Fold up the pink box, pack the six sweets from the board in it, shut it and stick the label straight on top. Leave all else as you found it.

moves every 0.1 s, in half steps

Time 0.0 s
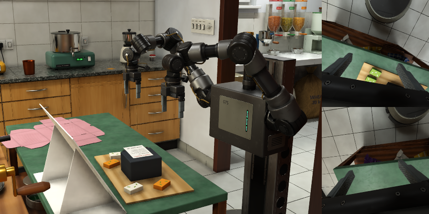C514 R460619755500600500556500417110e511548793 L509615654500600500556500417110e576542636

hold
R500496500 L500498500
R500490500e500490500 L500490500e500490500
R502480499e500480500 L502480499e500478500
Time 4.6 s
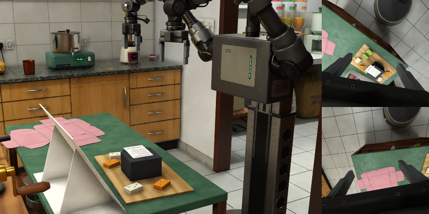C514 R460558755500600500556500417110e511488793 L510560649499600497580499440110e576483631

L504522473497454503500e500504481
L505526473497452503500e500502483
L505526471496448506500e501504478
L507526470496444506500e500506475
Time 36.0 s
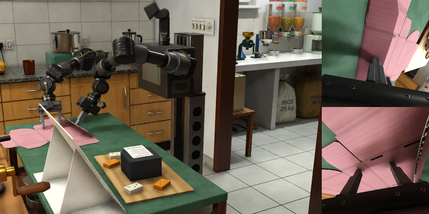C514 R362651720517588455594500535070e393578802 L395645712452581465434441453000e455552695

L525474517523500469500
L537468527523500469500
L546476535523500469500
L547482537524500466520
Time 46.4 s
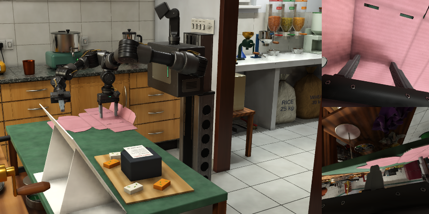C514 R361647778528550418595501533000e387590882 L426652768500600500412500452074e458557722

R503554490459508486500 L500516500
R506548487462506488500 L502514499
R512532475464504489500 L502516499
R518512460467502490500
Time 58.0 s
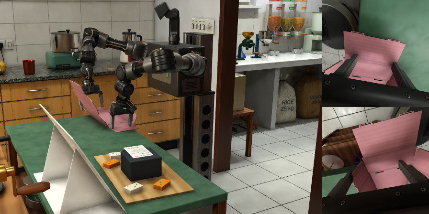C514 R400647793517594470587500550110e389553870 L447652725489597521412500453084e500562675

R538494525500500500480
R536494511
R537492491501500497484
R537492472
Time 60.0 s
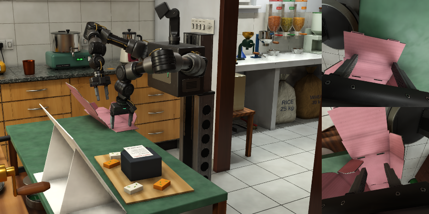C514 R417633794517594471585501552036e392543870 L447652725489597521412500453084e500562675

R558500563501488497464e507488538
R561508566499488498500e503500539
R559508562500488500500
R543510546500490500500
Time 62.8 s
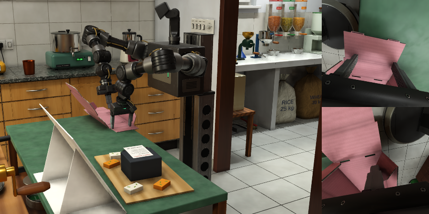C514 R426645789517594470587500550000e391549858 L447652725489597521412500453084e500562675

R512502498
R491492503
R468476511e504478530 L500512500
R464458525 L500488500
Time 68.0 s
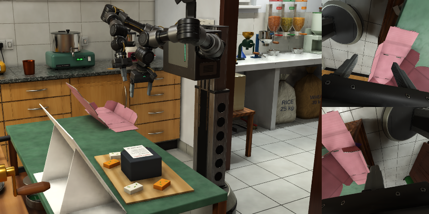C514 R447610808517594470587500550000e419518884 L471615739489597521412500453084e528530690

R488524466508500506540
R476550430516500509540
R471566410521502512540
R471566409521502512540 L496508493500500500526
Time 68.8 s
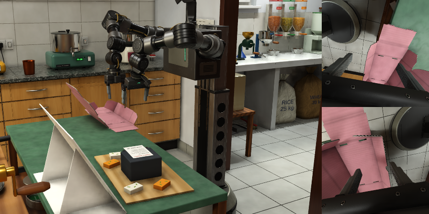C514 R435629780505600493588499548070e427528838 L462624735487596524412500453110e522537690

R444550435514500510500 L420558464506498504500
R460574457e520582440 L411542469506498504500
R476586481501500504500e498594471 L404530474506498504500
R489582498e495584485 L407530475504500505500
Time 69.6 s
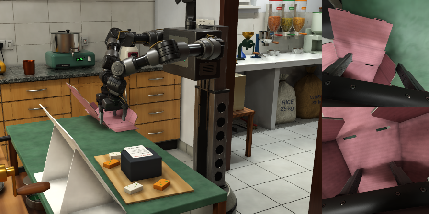C514 R426652770500600500588500548070e432551824 L437647727484594530412501452110e505555699

R503514501 L544494529e531486474
R501516502 L543492521500500500480e530490477
L527494524
R501516502e495518504 L512494534500500500484
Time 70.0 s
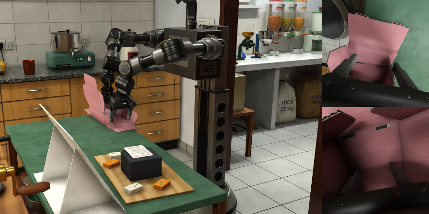C514 R426653769500600500588500548070e432552823 L445645732483594530413500451090e511553695

Re495516504 L494492544
L485494548500502500494
L480498545
L478502541
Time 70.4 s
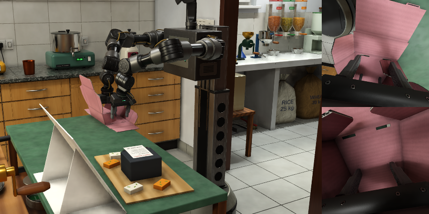C514 R426653769500600500588500548070e432553824 L444644740483594529412499452070e507553698

L473504533
L470506523
L469506513
L470506506
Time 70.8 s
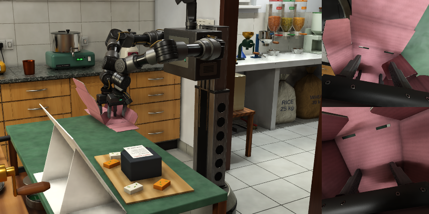C514 R426653769500600500588500548070e432553824 L438645746483594530412499452070e502554702

L475506502
L487502498
L511490494
L531474487e528472476
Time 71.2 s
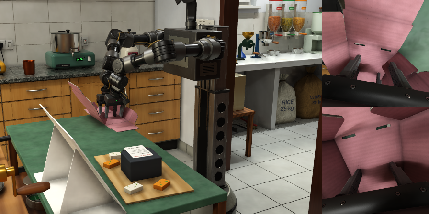C514 R426653769500600500588500548070e432553824 L436644746483594530412499452070e501555704

L535456473
L530446464502500499460
L542452479501504497460
L559466501499510498460
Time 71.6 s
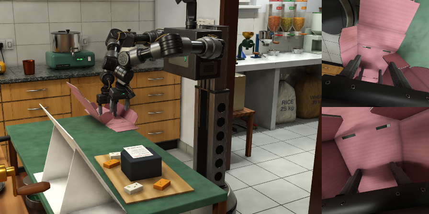C514 R426653769500600500588500548070e432552824 L443636741483594530412499452070e509547697

L575486514500512500460
L584500517500512500460
L586508517501512497462e545496472
L584510517501512497500
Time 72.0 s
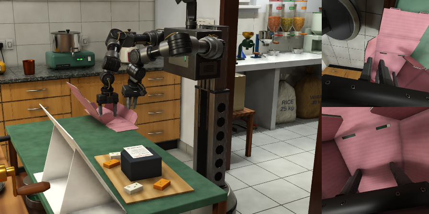C514 R426653769500600500588500548070e432552824 L461633744486594531408499460010e519545691

L581520519501514497500
L571536516500512500500
L543560508500508500500
L518574502
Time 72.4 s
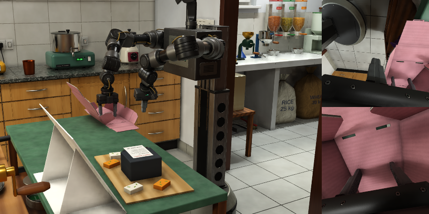C514 R426653769500600500588500548070e432552824 L475640747488594532405499467000e525550687

L503554501
L497522499
hold
hold
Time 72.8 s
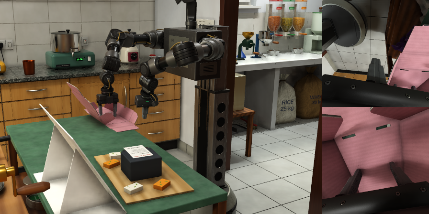C514 R426653769500600500588500548070e432552824 L476647748489594532405500468000e524555687

hold
hold
L496502499
hold
hold
L497500499
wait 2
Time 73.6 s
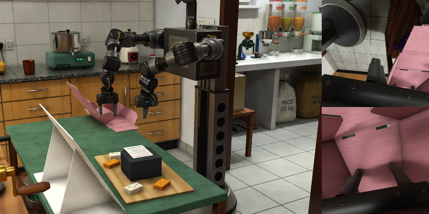C514 R426653769500600500588500548070e432552824 L476647747489594532405500468000e524555687

L480500492500490500500e493492504
L463498485500480500500
L454498482500476500500
L456498481502478499500
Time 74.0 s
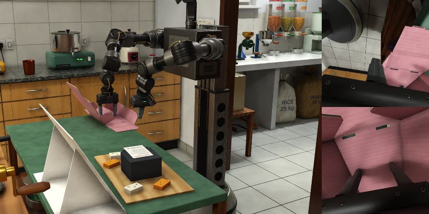C514 R426653769500600500588500548070e432552824 L469646745485594531410500456000e522554688

L457498474500486500500
L458496470
L452494483
L447490499
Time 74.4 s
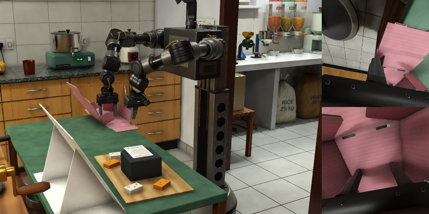C514 R426653769500600500588500548070e432552824 L460645741483594530412500452000e520554689

L444492515
L445496525
L448500528
L455502528
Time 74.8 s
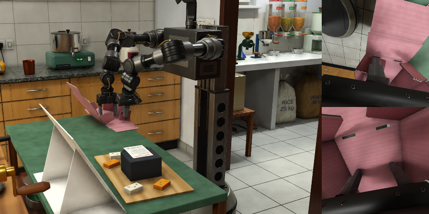C514 R426653769500600500588500548070e432552824 L450644746483594530412500452000e511554695

L470504529e469500526
L488506534e479500518
L500506532e487500511
L507506527
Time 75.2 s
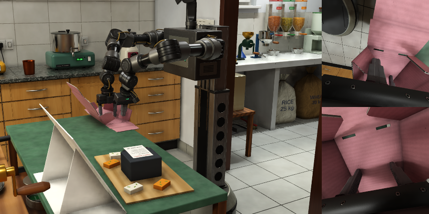C514 R426653769500600500588500548070e432552824 L447645752483594530412499452000e506554699

L507506519
L505504509
L497490486
L492474465
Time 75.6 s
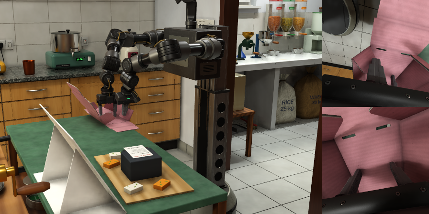C514 R426653769500600500588500548070e432552824 L448644752483594530412499452000e506554699

L503456454
L518448460500502500500
L521454474495512504500
L513468487489526510500
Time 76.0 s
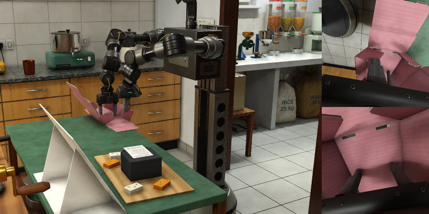C514 R426653769500600500588500548070e432552824 L451634745482594528410496457000e512547695

L509478495484534514500
L513484495484534514500
L520488495486534515500
L523492494486534515514e520480491
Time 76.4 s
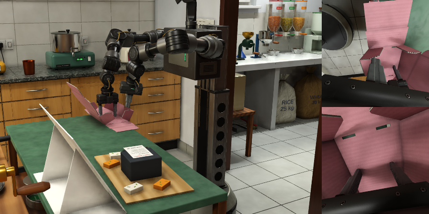C514 R426653769500600500588500548070e432552824 L455630744478595523403482481000e515542694

L523494494484534514510
L521498495484534514500
L521500495484534516500
L525504493486534515500
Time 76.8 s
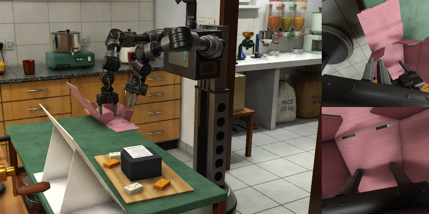C514 R426653769500600500588500548070e432552824 L460630743472594518405471508010e519539692

L525506492486534513500
L520510491484534514500
L516516492484534516500
L514520493486534515500
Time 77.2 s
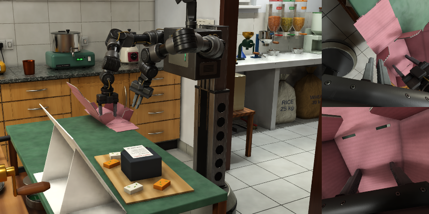C514 R426653769500600500588500548070e432552824 L464632742466593515414463534010e523541689

L512522492486534513500e519512487
L507524491484534514500
L504526492484532516500
L504528492486532515500
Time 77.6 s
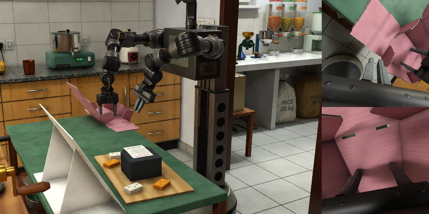C514 R426653769500600500588500548070e432552824 L466636741461591514427460555010e527545686

L504528492486534515500
L502526493484534516500
L502526493484534516500
L502524493486532513500
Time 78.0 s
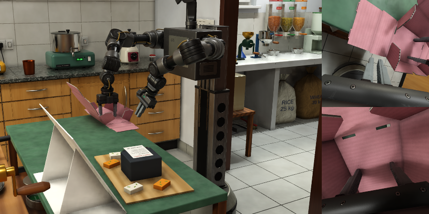C514 R426653769500600500588500548070e432552824 L467642739454587515450460577010e531552683

L501516496491520510500
hold
hold
hold
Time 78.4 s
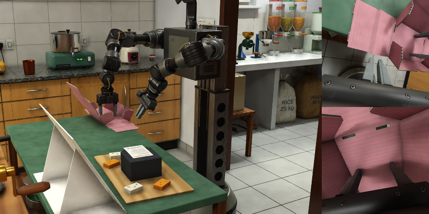C514 R426653769500600500588500548070e432552824 L467643739452586515456461581010e534555682

L497544503493492511500e494544502
L496582506487486524500e503598501
L492588501483484531500e518620502
L484562491484484533500
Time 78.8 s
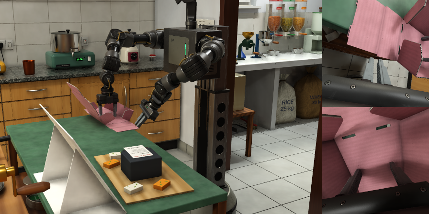C514 R426653769500600500588500548070e432552824 L466657739438578504455461580010e534570683

L478534486483484531500
L480516484484484527500
L487492486489490517500
L496476489
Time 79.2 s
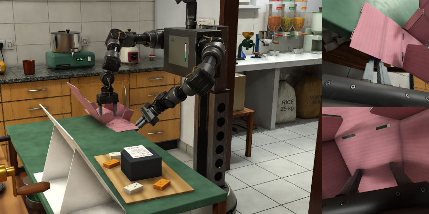C514 R426653769500600500588500548070e432552824 L463658737427568492455461580010e541586684

L497466497501500502500
L496466501502500499500
L491466505503500497500
L489466510502502495500
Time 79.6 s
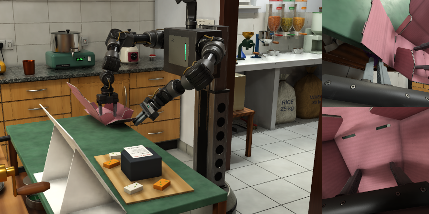C514 R426653769500600500588500548070e432552824 L463651738428569493455461580010e539579683

L486466515502502495500
L484468520504502494500
L481474524502502495500e433444521
L478480527
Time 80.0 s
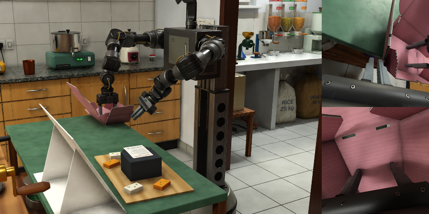C514 R426653769500600500588500548070e432552824 L461645742430571496455461580010e529569685

L475488526
L474496524
L478500516
L484502508
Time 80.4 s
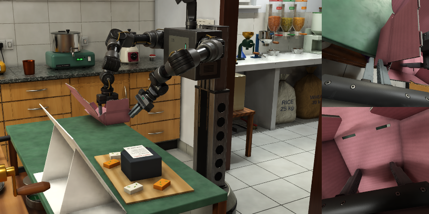C514 R426653769500600500588500548070e432552824 L457644746430572495455461580010e519564689

L498500501
L513500494
L523508480
L524520466
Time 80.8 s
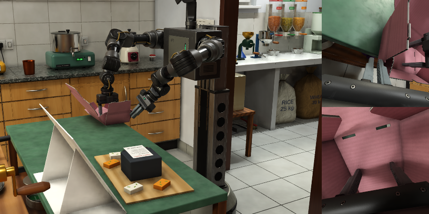C514 R426653769500600500588500548070e432552824 L460645744430572495455461580010e522566688

L521534463
R501512502 L519536470
R501494502 L523514492
R501470504 L526482514502498499500e499484496
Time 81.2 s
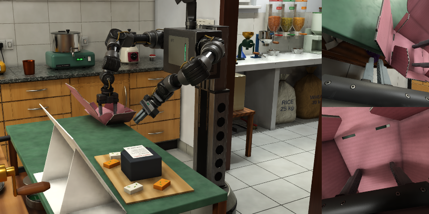C514 R426652770500600500588500548070e432552824 L465649739430572495454461580010e535574683

R499448503 L521460529503494497500e434432518
R499440503499498503500 L512452530506488494500e384386544
R499448503498488505500 L501454523507480491500
R498454501496478506500 L494458513509474489500
